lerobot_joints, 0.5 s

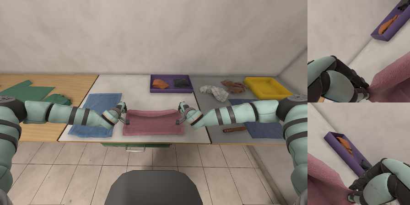R joints 72 57 -101 114 20 -73 133, 507 -171 908, 36 3 -93, 93 6 36, 0, tips 13 31 105, 18 43 106, 3 40 106. L joints 71 58 -101 114 19 -73 133, 507 185 907, 36 -2 -93, -93 5 -36, 0, tips 12 -32 105, 19 -43 106, 4 -41 105. Torso joints 311. Base. Head 0 45. Camera 106 0 1438, 66 0 -75, 0 -100 0
{"right_j1.pos": 72.1, "right_j2.pos": 56.8, "right_j3.pos": -101.3, "right_j4.pos": 114.2, "right_j5.pos": 19.8, "right_j6.pos": -73.3, "right_j7.pos": 133.1, "right_grip.pos": 0, "right_thumb_x.pos": 13.0, "right_thumb_y.pos": 31.2, "right_thumb_z.pos": 104.9, "right_index_x.pos": 18.1, "right_index_y.pos": 43.5, "right_index_z.pos": 105.9, "right_middle_x.pos": 2.6, "right_middle_y.pos": 40.1, "right_middle_z.pos": 106.0, "left_j1.pos": 71.5, "left_j2.pos": 58.5, "left_j3.pos": -101.2, "left_j4.pos": 114.4, "left_j5.pos": 19.4, "left_j6.pos": -73.0, "left_j7.pos": 132.7, "left_grip.pos": 0, "left_thumb_x.pos": 12.3, "left_thumb_y.pos": -31.5, "left_thumb_z.pos": 105.1, "left_index_x.pos": 18.5, "left_index_y.pos": -42.6, "left_index_z.pos": 105.7, "left_middle_x.pos": 3.8, "left_middle_y.pos": -41.4, "left_middle_z.pos": 105.2, "t1.pos": 311.1, "forward.pos": 0.0, "left.pos": 0.0, "turn_left.pos": 0.0, "pan.pos": -0.1, "tilt.pos": 45.1}

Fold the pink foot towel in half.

{"right_j1.pos": 69.1, "right_j2.pos": 58.8, "right_j3.pos": -102.6, "right_j4.pos": 119.1, "right_j5.pos": 12.8, "right_j6.pos": -79.3, "right_j7.pos": 137.9, "right_grip.pos": 0, "right_thumb_x.pos": 19.4, "right_thumb_y.pos": 72.1, "right_thumb_z.pos": 77.6, "right_index_x.pos": 14.2, "right_index_y.pos": 13.5, "right_index_z.pos": 86.9, "right_middle_x.pos": 5.5, "right_middle_y.pos": 25.0, "right_middle_z.pos": 96.1, "left_j1.pos": 66.5, "left_j2.pos": 59.9, "left_j3.pos": -100.5, "left_j4.pos": 120.8, "left_j5.pos": 13.6, "left_j6.pos": -82.3, "left_j7.pos": 137.9, "left_grip.pos": 0, "left_thumb_x.pos": 19.4, "left_thumb_y.pos": -73.9, "left_thumb_z.pos": 77.5, "left_index_x.pos": 13.7, "left_index_y.pos": -13.1, "left_index_z.pos": 86.5, "left_middle_x.pos": 4.4, "left_middle_y.pos": -27.5, "left_middle_z.pos": 96.6, "t1.pos": 309.3, "forward.pos": 0.1, "left.pos": 0.1, "turn_left.pos": 0.0, "pan.pos": -0.1, "tilt.pos": 45.1}
